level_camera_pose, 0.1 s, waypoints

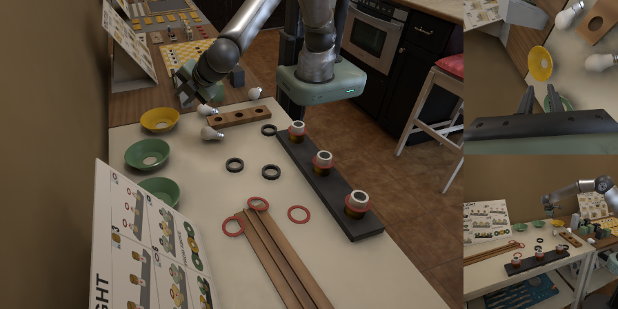R -158 443 776, -58 71 41, 64 70 -31, 24. Base. Camera 1424, -2 65 76, 100 3 0
R460611444442571541564570469024 B500500500

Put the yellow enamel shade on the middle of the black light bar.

R457614445445573541563568464024
